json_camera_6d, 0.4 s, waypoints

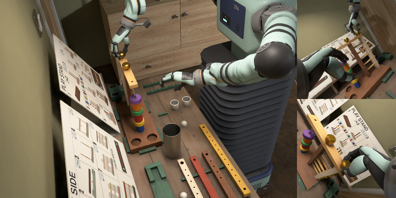R -108 -180 1142, 9 76 64, -82 42 -39, 8, tips 9 29 103, 20 48 104, 3 52 105. L 82 -49 1079, -46 45 76, 88 34 33, 46, tips 13 -10 104, 18 -69 105, 3 -69 105. Base. Camera 882, -9 -76 -64
{"right": {"position": [-0.108, -0.180, 1.142], "rotation": [0.571, 0.489, -0.659, -0.816, 0.425, -0.392], "gripper": 0.008, "thumb": [0.009, 0.029, 0.103], "index": [0.020, 0.048, 0.104], "middle": [0.003, 0.052, 0.105]}, "left": {"position": [0.082, -0.049, 1.079], "rotation": [0.107, -0.823, 0.557, 0.879, 0.340, 0.334], "gripper": 0.046, "thumb": [0.013, -0.010, 0.104], "index": [0.018, -0.069, 0.105], "middle": [0.003, -0.069, 0.105]}, "base": [0.000, 0.000, 0.000]}

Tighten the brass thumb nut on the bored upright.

{"right": {"position": [-0.108, -0.182, 1.141], "rotation": [0.584, 0.484, -0.651, -0.806, 0.437, -0.398], "gripper": 0.005, "thumb": [0.009, 0.029, 0.103], "index": [0.020, 0.048, 0.104], "middle": [0.003, 0.052, 0.105]}, "left": {"position": [0.083, -0.050, 1.079], "rotation": [0.107, -0.823, 0.558, 0.879, 0.340, 0.334], "gripper": 0.047, "thumb": [0.013, -0.010, 0.104], "index": [0.018, -0.069, 0.105], "middle": [0.003, -0.069, 0.105]}, "base": [0.000, 0.000, 0.000]}
